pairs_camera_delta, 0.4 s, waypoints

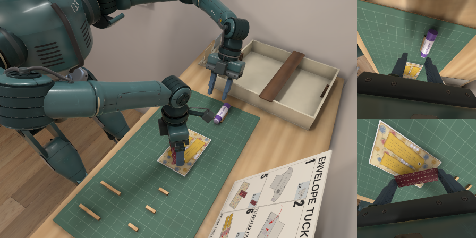R -6 83 744, 1 70 71, 19 70 -69, 96. L 130 -87 851, -18 85 49, 84 40 -38, 41. Base. Camera 665, 0 -67 -74

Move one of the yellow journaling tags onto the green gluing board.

R: position x=-75 y=+58 z=-69 rotation rx=+0.3 ry=-18.2 rz=-19.7 grip=-5 | L: position x=-41 y=+103 z=-45 rotation rx=+14.8 ry=+12.8 rz=-4.3
